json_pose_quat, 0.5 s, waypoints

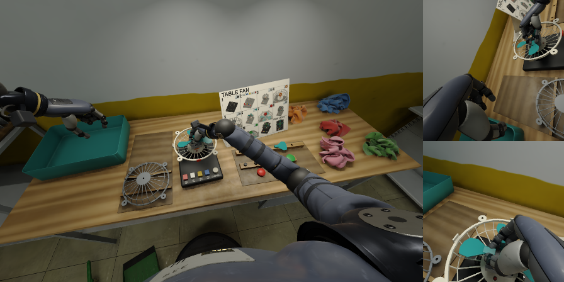R 556 -10 136, -2 54 -84, 100 7 2, 1, tips 16 36 124, 16 59 125, 7 45 63, -10 43 56, -22 42 51. L 530 299 305, 6 6 -100, -68 74 0, 26, tips 15 -19 124, 15 -76 125, 6 -44 74, -10 -40 66, -21 -39 60. Camera 125 -16 647, 62 -13 -77, -21 -98 0
{"right": {"position": [0.556, -0.010, 0.136], "rotation": [0.197, -0.653, -0.704, -0.198], "gripper": 0.001, "thumb": [0.016, 0.036, 0.124], "index": [0.016, 0.059, 0.125], "middle": [0.007, 0.045, 0.063], "ring": [-0.010, 0.043, 0.056], "little": [-0.022, 0.042, 0.051]}, "left": {"position": [0.530, 0.299, 0.305], "rotation": [0.039, -0.364, 0.931, 0.015], "gripper": 0.026, "thumb": [0.015, -0.019, 0.124], "index": [0.015, -0.076, 0.125], "middle": [0.006, -0.044, 0.074], "ring": [-0.010, -0.040, 0.066], "little": [-0.021, -0.039, 0.060]}}

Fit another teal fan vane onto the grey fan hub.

{"right": {"position": [0.556, -0.009, 0.131], "gripper": 0.000, "thumb": [0.018, 0.057, 0.115], "index": [0.019, 0.040, 0.117], "ring": [-0.011, 0.043, 0.056], "little": [-0.021, 0.041, 0.051]}, "left": {"ring": [-0.010, -0.041, 0.066]}}
